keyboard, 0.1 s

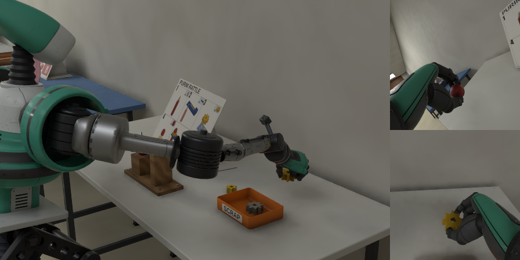R 274 623 1478, -10 82 56, 98 -1 19, 18, tips 15 23 124, 14 69 125, 6 43 64, -10 41 57, -22 41 52. L -464 571 1921, 18 73 66, -19 68 -70, 24, tips 15 -27 124, 25 -66 125, 6 -67 125, -10 -43 56, -22 -42 51. Base. Camera 1484, -1 31 95, 100 2 0

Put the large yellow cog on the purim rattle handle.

R> r1 x15 little 0 1 -2 L> x15
